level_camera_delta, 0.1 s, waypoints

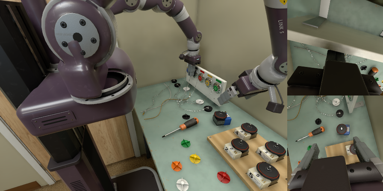R 299 322 436, -11 83 54, 98 0 19, 94. L 260 402 844, -1 100 0, 36 0 -93, 5. Base. Camera 528, -6 53 84, 99 11 0

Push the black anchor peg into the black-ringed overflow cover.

R501500501500501500500 L505499502501500497495 B501500499
